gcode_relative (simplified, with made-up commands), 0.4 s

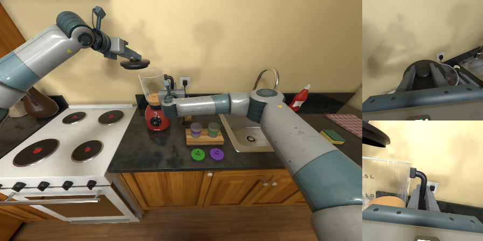R 832 53 288, 100 2 -1, 2 -100 4, 18. L 815 240 440, 86 -29 -43, -32 -95 0, 50. Base. Head 0 38. Camera 146 3 564, 78 0 -62, 0 -100 0

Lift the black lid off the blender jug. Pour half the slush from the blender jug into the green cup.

T1 G91 G1 X-1.6 Y-59.4 Z45.6 A-3.1 B-1.0 C1.6 S0.1
T2 G91 G1 X-2.0 Y38.2 Z1.4 A0.0 B0.0 C0.0 S39.9
